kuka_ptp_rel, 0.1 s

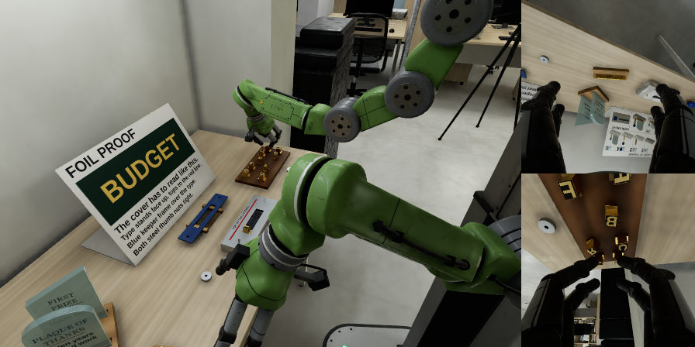R joints 28 14 27 58 109 119 134, 451 -540 913, -23 -46 -86, 90 -44 0, 24, tips 18 -20 146, 18 20 146, -18 21 146, -18 -20 147. L joints 5 -44 76 89 143 113 52, 481 229 1045, 47 3 -88, -7 100 0, 126, tips 18 74 147, 18 -74 147, -18 -74 147, -18 74 147. Torso joints 802. Base. Camera 415 487 1478, 5 -82 -57, -100 -6 -1

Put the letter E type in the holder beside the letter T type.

R: PTP_REL {A1 1.39, A2 2.10, A3 -2.07, A4 -1.74, A5 1.72, A6 -3.14, A7 1.30}
R: GRIP(24.6)
L: PTP_REL {A1 0.07, A2 -0.03, A3 0.00, A4 0.03, A5 0.05, A6 0.00, A7 -0.05}
